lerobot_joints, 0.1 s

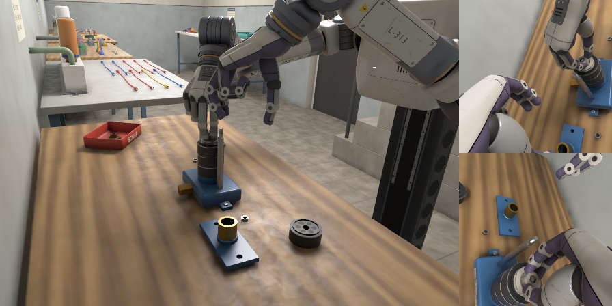R joints 72 21 -58 74 67 -72 -2, 673 -50 901, 0 -1 -100, 70 72 -1, 11, tips 15 33 124, 24 58 125, 6 60 125, -10 43 56, -22 42 51. L joints 77 16 -39 56 68 -87 -30, 705 111 988, 0 0 -100, -54 84 0, 63, tips 15 -8 125, 24 -86 126, 6 -86 125, -10 -40 66, -21 -39 60. Torso joints 593. Base. Camera 1021 542 1136, -51 -77 -38, -84 55 3
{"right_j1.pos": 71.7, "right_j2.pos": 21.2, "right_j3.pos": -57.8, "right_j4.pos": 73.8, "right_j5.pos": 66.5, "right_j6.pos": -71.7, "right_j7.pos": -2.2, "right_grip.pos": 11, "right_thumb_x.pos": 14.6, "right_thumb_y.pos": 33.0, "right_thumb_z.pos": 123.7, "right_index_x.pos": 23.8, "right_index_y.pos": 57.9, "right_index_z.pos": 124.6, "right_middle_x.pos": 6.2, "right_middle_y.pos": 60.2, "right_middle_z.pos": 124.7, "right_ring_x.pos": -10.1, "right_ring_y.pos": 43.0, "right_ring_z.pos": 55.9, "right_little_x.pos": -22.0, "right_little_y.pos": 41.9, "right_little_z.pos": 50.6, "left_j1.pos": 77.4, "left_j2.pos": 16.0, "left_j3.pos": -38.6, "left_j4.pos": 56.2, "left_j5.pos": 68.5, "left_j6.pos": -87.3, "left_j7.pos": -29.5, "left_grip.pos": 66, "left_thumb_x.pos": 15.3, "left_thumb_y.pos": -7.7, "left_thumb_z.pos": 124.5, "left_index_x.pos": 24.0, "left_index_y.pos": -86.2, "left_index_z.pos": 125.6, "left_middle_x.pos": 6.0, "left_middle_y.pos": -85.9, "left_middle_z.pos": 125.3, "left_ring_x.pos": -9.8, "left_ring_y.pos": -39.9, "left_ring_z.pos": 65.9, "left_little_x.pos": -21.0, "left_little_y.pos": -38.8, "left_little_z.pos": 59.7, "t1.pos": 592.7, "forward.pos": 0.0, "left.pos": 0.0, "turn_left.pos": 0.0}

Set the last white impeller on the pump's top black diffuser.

{"right_j1.pos": 71.8, "right_j2.pos": 21.3, "right_j3.pos": -57.8, "right_j4.pos": 73.9, "right_j5.pos": 66.6, "right_j6.pos": -72.3, "right_j7.pos": -2.2, "right_grip.pos": 14, "right_thumb_x.pos": 14.6, "right_thumb_y.pos": 31.0, "right_thumb_z.pos": 123.7, "right_index_x.pos": 23.7, "right_index_y.pos": 59.9, "right_index_z.pos": 124.6, "right_middle_x.pos": 6.2, "right_middle_y.pos": 62.2, "right_middle_z.pos": 124.7, "right_ring_x.pos": -10.6, "right_ring_y.pos": 42.6, "right_ring_z.pos": 55.6, "right_little_x.pos": -21.6, "right_little_y.pos": 41.9, "right_little_z.pos": 50.5, "left_j1.pos": 72.1, "left_j2.pos": 19.8, "left_j3.pos": -37.9, "left_j4.pos": 63.8, "left_j5.pos": 68.6, "left_j6.pos": -87.1, "left_j7.pos": -27.4, "left_grip.pos": 66, "left_thumb_x.pos": 15.5, "left_thumb_y.pos": -7.9, "left_thumb_z.pos": 124.5, "left_index_x.pos": 24.0, "left_index_y.pos": -86.6, "left_index_z.pos": 125.2, "left_middle_x.pos": 6.0, "left_middle_y.pos": -86.4, "left_middle_z.pos": 125.3, "left_ring_x.pos": -9.9, "left_ring_y.pos": -39.9, "left_ring_z.pos": 65.9, "left_little_x.pos": -21.6, "left_little_y.pos": -38.7, "left_little_z.pos": 59.7, "t1.pos": 591.9, "forward.pos": 0.0, "left.pos": 0.0, "turn_left.pos": 0.0}
